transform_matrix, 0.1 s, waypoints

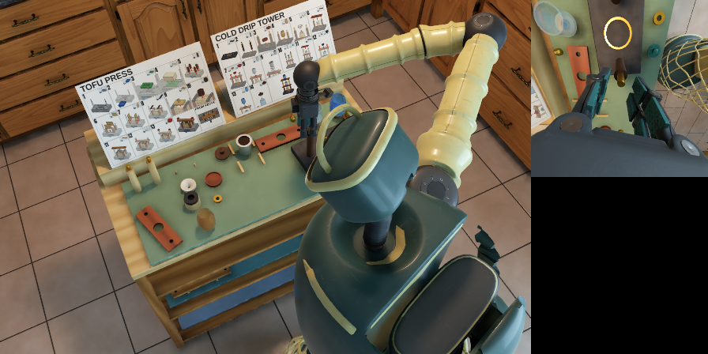R 565 -375 196, -1 2 -100, -80 60 2, 38. Base. Camera -193 465 1627, 42 -36 -83, -71 -70 -6
matrix: -0.603 -0.798 -0.006 0.565 -0.798 0.603 0.024 -0.375 -0.016 0.019 -1.000 0.196; gripper: 0.038
base: 0.000 0.000 0.000

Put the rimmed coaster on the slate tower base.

matrix: -0.521 -0.854 -0.013 0.582 -0.854 0.520 0.021 -0.349 -0.011 0.022 -1.000 0.223; gripper: 0.045
